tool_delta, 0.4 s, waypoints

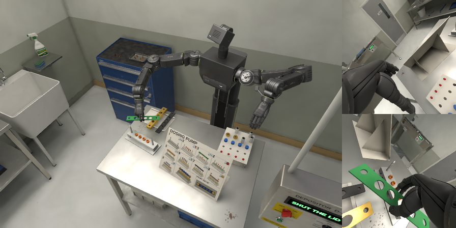R -263 1145 1074, 2 100 1, -2 1 -100, 35, tips 13 15 104, 20 62 105, 5 62 105, -8 35 47, -18 34 43. L 401 894 787, 0 100 0, 64 0 76, 81, tips 13 10 103, 18 -89 104, 3 -90 105, -11 -90 102, -24 -88 86. Base. Camera 2197, -4 72 69, 100 5 0

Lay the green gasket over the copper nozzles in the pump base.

R492598498498500558485t500516497i499493499m500491498r500500500l500500500 L500500500500500500500 B500500500
